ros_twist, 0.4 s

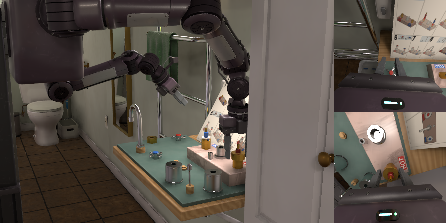R 567 -193 94, 0 0 -100, 97 -26 0, 51. L 602 259 170, 66 -3 -75, -5 -100 -1, 25. Base. Camera -127 -1214 522, 40 89 -23, 91 -41 -1

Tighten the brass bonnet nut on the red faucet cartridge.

right_twist: {linear: {x: 0.000, y: 0.002, z: 0.000}, angular: {x: 0.01, y: 0.00, z: 2.02}}
right_gripper: {position: 0.051}
left_twist: {linear: {x: 0.000, y: 0.000, z: 0.000}, angular: {x: 0.00, y: 0.00, z: 0.00}}
left_gripper: {position: 0.025}
cmd_vel: {linear: {x: 0.000, y: 0.000}, angular: {z: 0.000}}
